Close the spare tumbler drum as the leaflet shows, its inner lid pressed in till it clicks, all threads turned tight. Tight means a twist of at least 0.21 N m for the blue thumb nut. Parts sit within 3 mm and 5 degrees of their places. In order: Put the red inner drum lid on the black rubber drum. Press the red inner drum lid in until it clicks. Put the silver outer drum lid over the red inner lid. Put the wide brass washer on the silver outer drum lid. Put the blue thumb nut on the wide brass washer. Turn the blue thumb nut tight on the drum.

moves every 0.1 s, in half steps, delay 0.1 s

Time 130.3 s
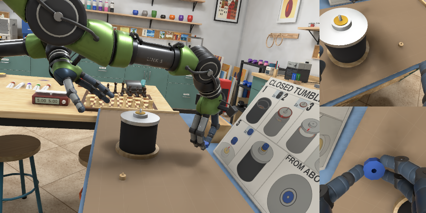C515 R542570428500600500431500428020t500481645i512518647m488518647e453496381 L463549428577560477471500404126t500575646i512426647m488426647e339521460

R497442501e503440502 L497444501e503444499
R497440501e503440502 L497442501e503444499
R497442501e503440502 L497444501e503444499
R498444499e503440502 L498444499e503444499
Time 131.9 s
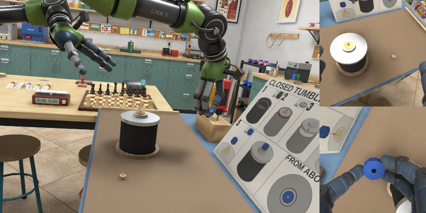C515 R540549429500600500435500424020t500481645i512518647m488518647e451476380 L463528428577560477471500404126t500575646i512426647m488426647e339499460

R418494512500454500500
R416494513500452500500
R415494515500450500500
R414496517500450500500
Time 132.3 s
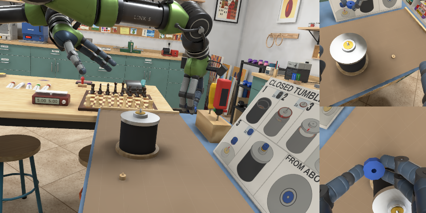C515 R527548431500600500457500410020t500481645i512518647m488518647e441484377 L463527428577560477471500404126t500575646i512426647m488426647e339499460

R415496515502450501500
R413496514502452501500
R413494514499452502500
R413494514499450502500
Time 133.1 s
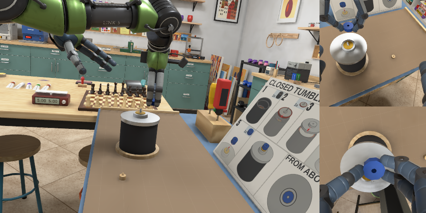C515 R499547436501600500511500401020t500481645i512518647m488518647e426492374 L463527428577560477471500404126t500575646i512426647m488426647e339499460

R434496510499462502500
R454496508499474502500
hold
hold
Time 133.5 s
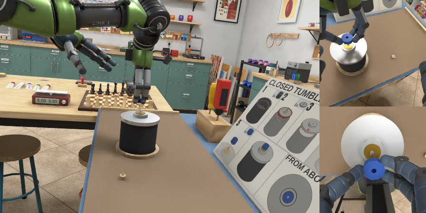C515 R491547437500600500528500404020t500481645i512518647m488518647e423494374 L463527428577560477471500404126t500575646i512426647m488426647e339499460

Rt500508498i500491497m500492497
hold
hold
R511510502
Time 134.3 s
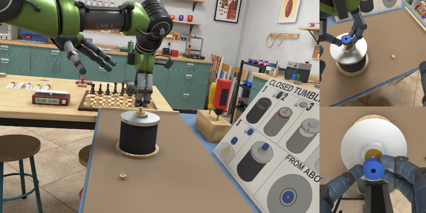C515 R494551438500600500528500404020t500480645i512518646m488517646e426493375 L463527428577560477471500404126t500575646i512426647m488426647e339499460

R500526500
hold
hold
R497504501
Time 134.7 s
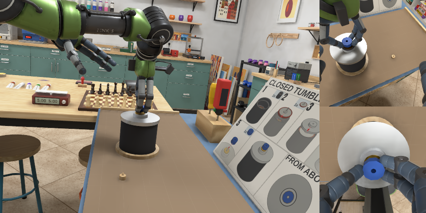C515 R494554438500600500528500404020t500481645i512518646m488517646e426492375 L463527428577560477471500404126t500575646i512426647m488426647e339499460

hold
hold
R497504501500538500500t500504499i500496499m500496499 L502524504499492495500
R497504501500576500500t500499500i500499500m500499500 L509550505498482487500
R497504501500604500500i500499500m500499500 L514580508498472483500
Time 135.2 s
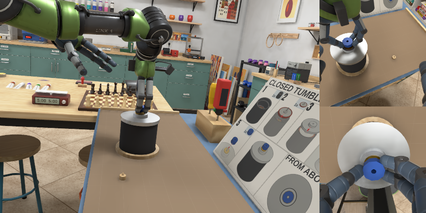C515 R494554438500600499513499401021t500480645i512518646m488518646e424493374 L464530428579558479474500403126t500575646i512426647m488426647e338499460

R497502501500616500500i500499500m500499500 L516596509499466478500
R497502501501620498500t500501500 L516606512500462477500
R499500502504610498500t500500499i500501500m500501500 L518608513500462477500
R499500502504548498500t500496500i500506500m500506500 L516602512499464478500
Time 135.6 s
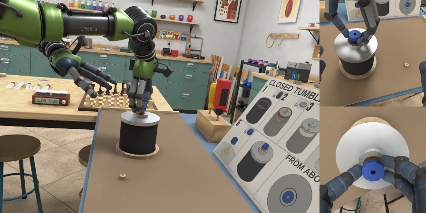C515 R494554438499600499451499413022t500479645i512518646m488518646e417496372 L467546430588548495493501400126t500575646i512426647m488426647e337498463

R496498502503478499500t500495500i500507500m500507500 L516594512500466479500
R497498501501426498500t500496500i500507500 L516588512501468482500
R497496501501404498500t500499500i500504500m500502500 L521578512501472487500
R500494500503398499500i500501500 L523570511502476489500
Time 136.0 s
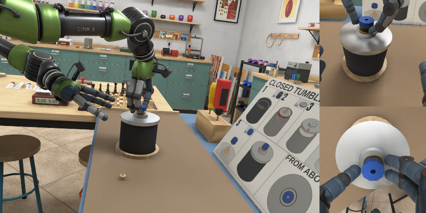C515 R494555438500600499472499404033t500474645i512525646m488524646e418496372 L471560432592538510511500401126t500575646i512426647m488426647e343500464

R498494499502390501500i500499500 L534562513502482492500
R498494499502374501500 L547556514
R498494499502362501500t500499500 L559546514
R497494501502354501500 L566536513
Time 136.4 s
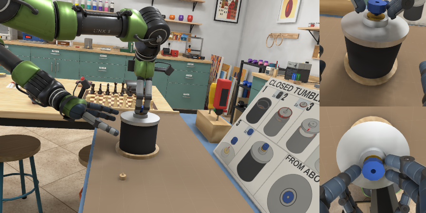C515 R494554438500600499537499407032t500475645i512525646m488524646e427492376 L478569434592534518519501402126t500575646i512426647m488426647e354501461

R497494501502352501500t500501500i500499500m500499500 L565528512
R497494501501350503500t500510497i500493498m500493498 L557520510
R496494500501400503500t500504500i500496500m500496500 L549512508
R495494501501488503500t500503501i500496501m500496501 L541506505
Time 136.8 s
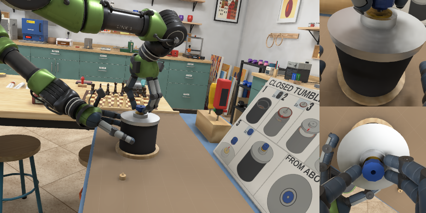C515 R494554438501600500592499460024t500479644i512520645m488521646e438483384 L488573436592534518519501402126t500575646i512426647m488426647e366501458

R496496500499570502500t500503500i500498500m500497500 L530502504t500491500i500509500m500508500
R497498498499620502500t500515494i500489496m500488496 L517500503t500488500i500512500m500512500
R497498498500642500500t500519491i500486494m500484494
R497496501502648501500t500515493i500489496m500488495 Lt500490499i500509499m500510499
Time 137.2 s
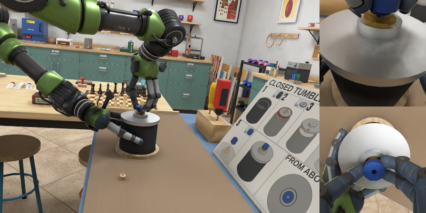C515 R494554438500600499562499422019t500482644i512518645m488519646e432489379 L492574437592534518519501402111t500565646i512437647m488437647e370501457

R497496501503650499500t500515495i500488497m500488496 Lt500492499i500510499m500510499
R498496499503650499500t500513496i500489497 L498498499t500493502i500503501m500504501
R498496499501650498500i500490497m500489497 Lt500478503i500513503m500513503
R497496501501648498500t500512496i500491497m500491497 Lt500463501i500524502m500524502
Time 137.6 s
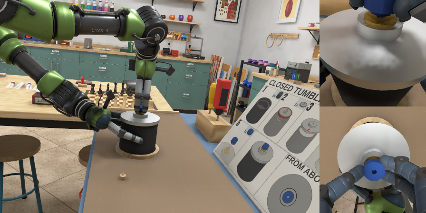C515 R495554438499600498484498401019t500481644i512517646m488518646e420495373 L492574437592534518519501402104t500562646i512440647m488441647e371501457

R497496501502606497500t500507498i500495499m500495499 Lt500461499i500528501m500528501
R496496502504520498500t500501500i500499500m500500499 Lt500460497i500531499m500531499
R496498502502440497500t500499500i500502500m500502500 L499500502
R496498500501386498500t500498500i500503500m500503500 L499502502
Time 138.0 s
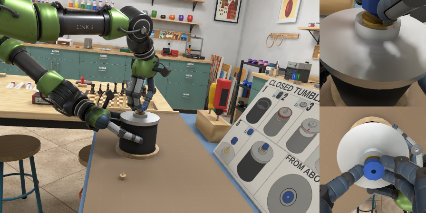C515 R494554438499600500457499410022t500480645i512518646m488519646e417496372 L492574437592535518519500402102t500560646i512441647m488441647e371501457

R496498500501362498500t500498500i500503500m500503500 L497504501
R497496501503354499500t500499499m500503500 L497506501
R496496502504350500500 L497508501
R499496502503350502500
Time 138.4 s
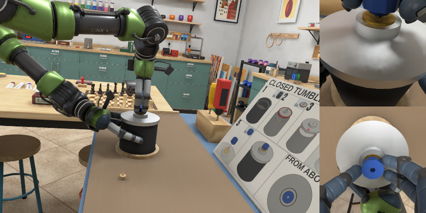C515 R494554437501600499533499405027t500477644i512521646m488522646e426492375 L492574437592534518519501402102t500560645i512441647m488441647e371501457

R499496502502350501500t500499500
R500496500501350503500t500503500i500496499m500497500
R498496499501384503500t500510497i500491497m500491498
R497496501501470503500t500499501i500499500m500500501
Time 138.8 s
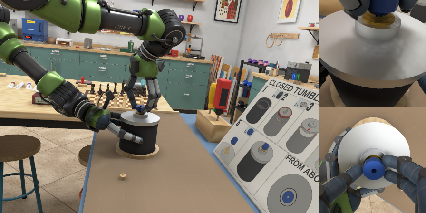C515 R494554438501600500590499457023t500480644i512520646m488520646e438484383 L492574437592534518519501402102t500560645i512440647m488441647e372501457

R497498501499554502500t500500501i500498500m500499500
R499498502499612502500t500507498i500492498m500494498
R498498499499638502500t500514495i500488496m500489496
R498498499502648501500t500515494i500488496m500488496
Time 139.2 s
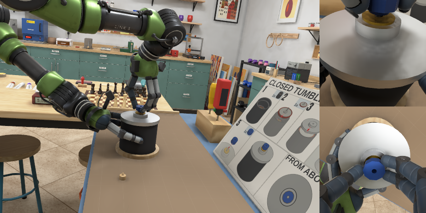C515 R494554438500600499566499425021t500480644i512519646m488519646e433488379 L492574437592534518519501402102t500560645i512440647m488441647e371501457

R500498500502652501500t500516494i500487496m500488496
R500498500503652499500
R500498500503652499500t500515495m500490497
R500498500502648497500t500513495i500489496m500492497
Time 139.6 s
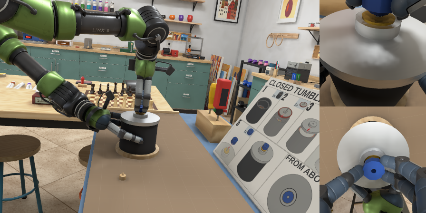C515 R494554438499600498489498401020t500481644i512518646m488517645e421495373 L492574437592534518519501402102t500560645i512440647m488441647e372501457

R499496502502620497500t500509497i500493498m500495498
R499496502502540497500t500503499i500499499m500499499
R497498501504456498500t500499500i500501500m500501500
R497498501503396499500t500498500i500503500m500502500
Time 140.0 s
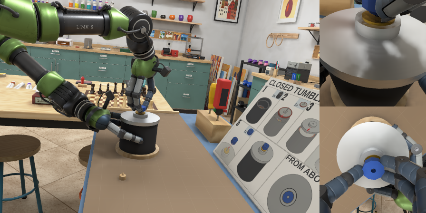C515 R494554438499600499455499411022t500479644i512519646m488518645e417496372 L492574437592534518519501402102t500560645i512440647m488441647e372501457

R497498501503366499500t500498500m500503500
R499496502503354499500
R499496502503350499500i500501500
R499496502503350499500
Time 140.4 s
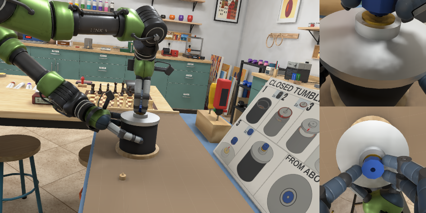C515 R494554438500600499529499404027t500477644i512521646m488520645e426492375 L492574437592534518519501402102t500560645i512440647m488441647e372501457

R499496502503350502500t500498501m500502501
R500496500501350503500t500502500i500497500m500499501
R498496499501372503500t500509498i500493498m500494499
R497496501501452503500t500519493i500485496m500486496
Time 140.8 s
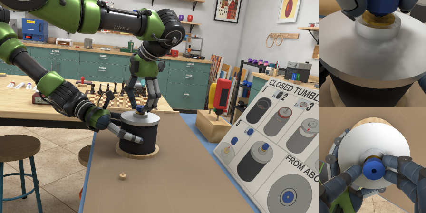C515 R494554438501600500589499455024t500479645i512520646m488520646e437484383 L492574437592534518519501402102t500560645i512440647m488441647e372501457

R497498501499540502500t500526488i500479492m500480492
R497498501499604502500t500517493i500483494m500486495
R500498500499634502500t500511496i500487496m500490497
R500496500502646501500t500507498i500491497m500493498
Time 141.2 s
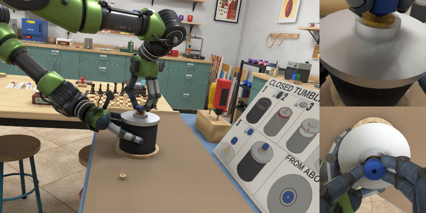C515 R494554438501600499569499427019t500482644i512519646m488518645e433488380 L492574437592534518519501402102t500560645i512440647m488441647e371501457

R500496500502650501500t500509497i500490497
R498498499503652499500t500510497i500489497m500492498
R497498501503650499500t500512496m500491497
R497498501502648497500m500492497
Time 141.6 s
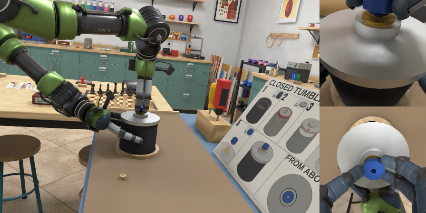C515 R494554438499600498492498400020t500481644i512518646m488517646e422494373 L492574437592534518519501402102t500560645i512440647m488441647e372501457

R499498502502638497500t500510497i500491497m500494498
R499498502502600497500i500492497m500495498
R499498502504558498500t500509497
Rt500508498i500493498m500496499
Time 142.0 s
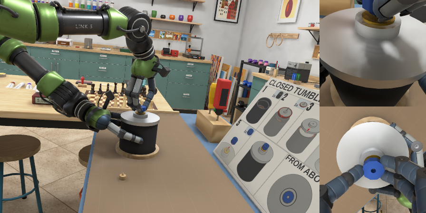C515 R495554438499600500436499423020t500480644i512518646m488517646e415497372 L492574437592534518519501402102t500560645i512440647m488441647e372501457

hold
R499498502499502497500
Rt500507498
Rt500506498i500493498m500496499
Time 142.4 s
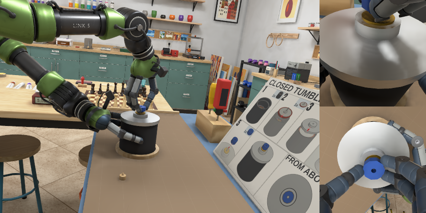C515 R495554438500600500433500425021t500481645i512519646m488518646e415497371 L492574437592534518519501402102t500560645i512440647m488441647e372501457

R497498501500492500500t500504499i500495499m500497499
R497498501500456500500t500501500i500498500m500499500
R497498501500414500500t500499500i500501500m500501500
R497500501498380499500t500498500i500502500m500502500
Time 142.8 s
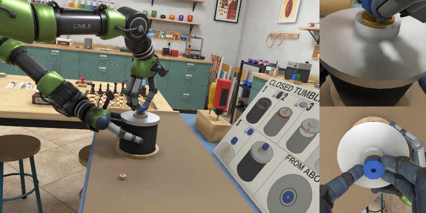C515 R494554438500600500449500414022t500479645i512520647m488518646e416497372 L492574437592534518519501402102t500560645i512440647m488441647e372501457

R498500499500360500500t500497500i500503500m500504500
R500498500502352501500i500503500m500504500
R500498500503350502500
R499496502503350502500i500502500m500503500
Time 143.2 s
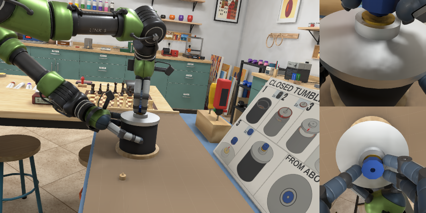C515 R494554437500600498525498403029t500476645i512523647m488522646e426493375 L492574437592534518519501402102t500560645i512440647m488441647e372501457

R499496502503350502500i500499500m500501500
R498496499502350501500t500503499i500497499m500498499
R498496499501360503500t500502500i500497500m500498500
R497496501501434503500m500499500
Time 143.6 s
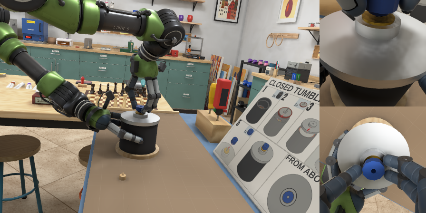C515 R494554437501600500588499452026t500478645i512521646m488521646e437484383 L492574437592534518519501402102t500560645i512440647m488441647e372501457

R497496501501524503500t500508498i500494498m500494499
R497500501499596502500t500500501i500499500m500500501
R498500499499630502500t500506498i500495498m500495499
R498498499500644500500t500511496i500491497m500492497
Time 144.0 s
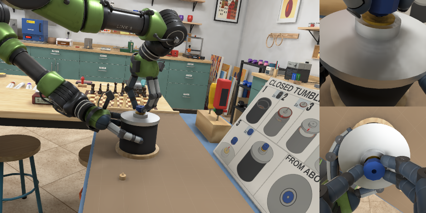C515 R494554438500600499571499430023t500480645i512519646m488520646e434487380 L492574437592534518519501402102t500560645i512440647m488441647e372501457

R499500502502650501500t500512495m500491497
R499498502503652499500t500511496i500491498
R499498502503652499500
R500498500501650498500
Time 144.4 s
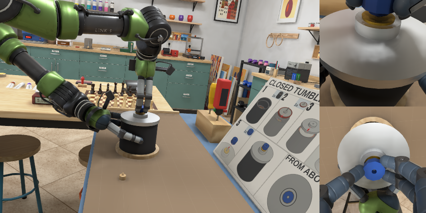C515 R495554438499600498497498400020t500481644i512518646m488518645e422494374 L492574437592534518519501402102t500560645i512440647m488441647e372501457

R499498502502642497500t500509497i500493498m500494498
R499498502504574498500t500504499i500497499m500498499
R496498502504486498500t500499500i500501500m500501500
R496498502501414498500t500498500i500502500m500502500
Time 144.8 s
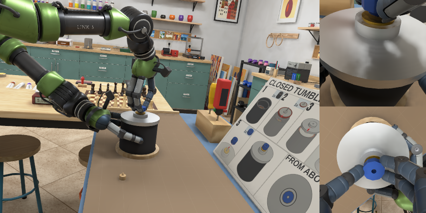C515 R495554438499600500450499413021t500480644i512518646m488519646e417496372 L492574437592534518519500402102t500560645i512440647m488441647e372501457

R496498502501374498500t500497500i500503500m500503500
R497498501503358499500m500503500
R497498501504352500500
R500496500504350500500
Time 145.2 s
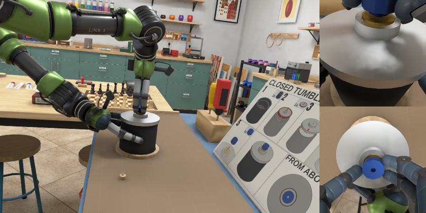C515 R494554438500600498520498402027t500477645i512521646m488522646e425493375 L492574437592534518519500402102t500560645i512440647m488441647e372501457

R500496500503348502500t500499501m500501501
R500496500502350501500t500501500i500499500
R498496499501352503500t500506499i500495499m500496500
R496496500501416503500t500503500i500498500m500496500
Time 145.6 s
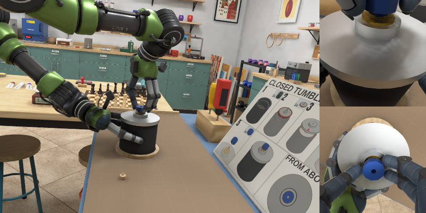C515 R494554438502600500586499449026t500478645i512520646m488522646e437485382 L492574437592534518519500402102t500560645i512440647m488441647e372501457

R497496501500506504500t500504499i500497499m500496499
R497498501499584502500t500510497i500493498m500492498
R498498499499626502500t500515494i500488496m500488496
R497498501500644500500t500513495i500490497m500490496
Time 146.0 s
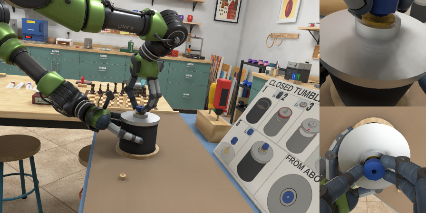C515 R494554438501600499574499433020t500481644i512518645m488519646e434487381 L492574437592534518519501402102t500560645i512440647m488441647e371501457

R500498500502650501500i500490497m500490497
R500498500503652499500t500510497i500491498m500491498
R500498500503652499500i500492498m500492498
R499498502503650499500t500509497i500493498m500493498
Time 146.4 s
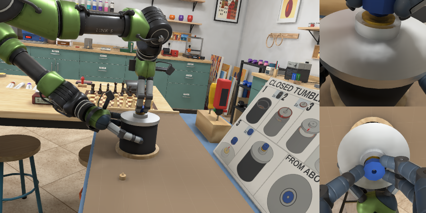C515 R495554438499600498500498400019t500481644i512517646m488518646e423494374 L492574437592534518519500402102t500560645i512440647m488441647e372501457

R499498502502646497500t500508497i500494498m500494498
R499498502502590497500t500504499i500497499m500497499
R496498502502504497500t500501500i500501500m500501500
R496498502501426498500t500499500i500502500m500502500
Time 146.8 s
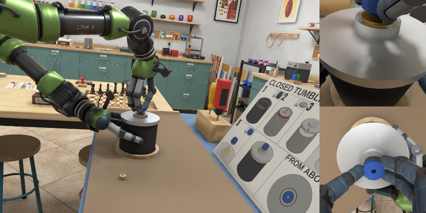C515 R495554438499600499449499414021t500480645i512518646m488519646e416496372 L492574437592534518519500402102t500560645i512440647m488441647e372501457

R496498502501380498500t500497500i500503500m500503500
R497498501503358499500t500497500i500503500m500504500
R497498501504352500500
R500496500503350502500
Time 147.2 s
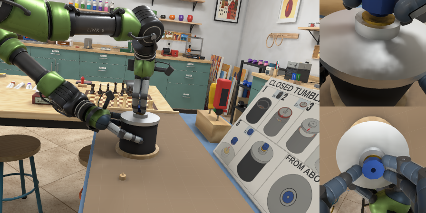C515 R494554438500600498516498401028t500477645i512521646m488522646e424493374 L492574437592534518519500402102t500560645i512440647m488441647e372501457

R500496500503350502500i500502500
R498496499501350503500t500501500i500499500m500499500
R498496499501350503500t500505499i500496499m500495499
Rt500499500i500501500m500500501
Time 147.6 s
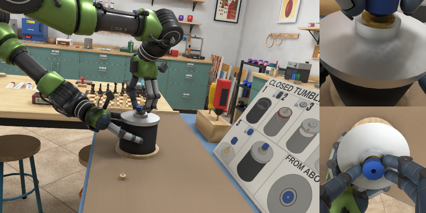C515 R494554438501600500584499446027t500478645i512521646m488522646e436485382 L492574437592534518519500402102t500560645i512440647m488441647e372501457

R497496501501488503500t500505499i500496499m500496499
R497498501499570502500t500511496i500492498m500491497
R498500499499620502500t500518493i500486496m500485495
R497498501500640500500m500487496
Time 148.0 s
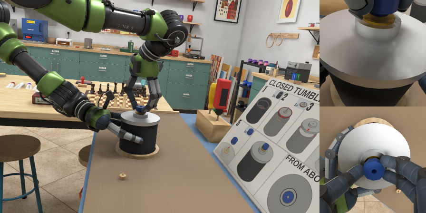C515 R494554438501600499577499436020t500481644i512518645m488519645e435486381 L492574437592534518519501402102t500560645i512440647m488441647e371501457

R499498502502648501500
R499498502503652499500t500514495m500490497
R499498502503652499500i500490497
R500498500503650499500t500513496
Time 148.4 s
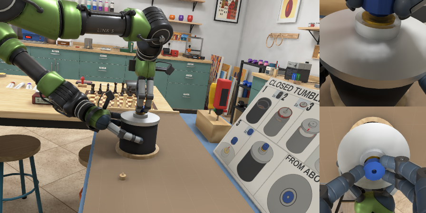C515 R495554438500600498505498400019t500482644i512518645m488518646e423494374 L492574437592534518519500402102t500560645i512440647m488441647e372501457

R500498500504648498500t500512496i500491497m500491497
R499498502504606498500t500507498i500495499m500495499
R496498502502522497500t500501499i500499500m500499500
R496498502502440497500t500499500i500502500m500502500
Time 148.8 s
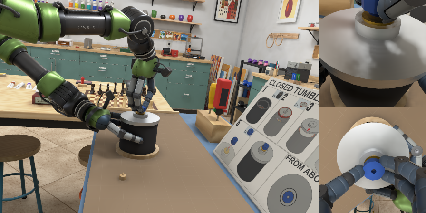C515 R495554438499600500448499415020t500481644i512518646m488518646e416496372 L492574437592534518519500402102t500560645i512440647m488441647e372501457

R496498502501386498500t500498500i500503500m500503500
R497498501503362499500
R497498501503354499500
R497498501503350502500
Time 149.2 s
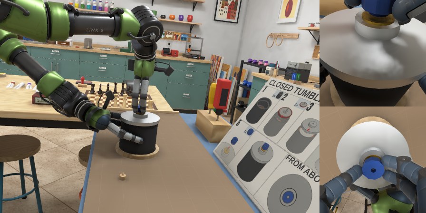C515 R494554438500600499512499401026t500478644i512521646m488521646e424494374 L492574437592534518519500402102t500560645i512440647m488441647e372501457

R500496500502350501500
R500496500502350501500t500498501
R498496499501350503500t500503500i500497500m500497500
R498496499501366503500t500508498i500493499m500493499
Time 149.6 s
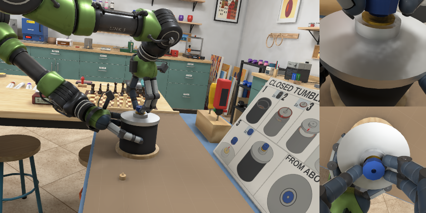C515 R494554437502600500582498443026t500478645i512521646m488521646e436486382 L492574437592534518519500402102t500560645i512440647m488441647e372501457

R496496500500410504500t500510497i500492498m500492498
Rt500507498
R498496499499482502500t500504499i500496499m500496499
Rt500502500i500498500m500497500
